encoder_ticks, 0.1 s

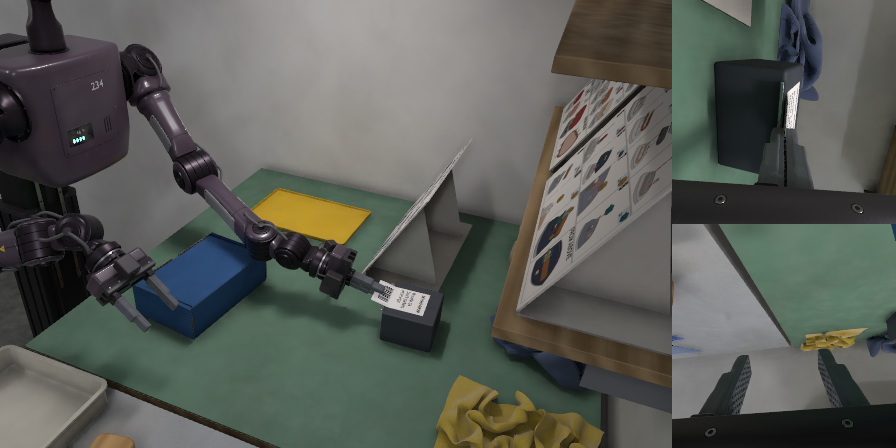R joints -16 30 0 133 -11 -59 40, 511 -260 154, 83 -5 -56, 7 100 1, 60. L joints 41 -10 -24 39 27 -10 -78, 811 84 84, 96 10 -25, 24 2 97, 0. Torso joints 721. Base. Camera 1123 -863 823, -35 79 -50, 90 42 4
1862,2388,2045,3559,1926,1376,2507,60,2511,1937,1772,2497,2356,1938,1164,0,721,0,0,2048

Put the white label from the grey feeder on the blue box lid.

1861,2388,2045,3561,1927,1376,2507,60,2484,1951,1765,2581,2363,1887,1141,0,721,0,0,2048
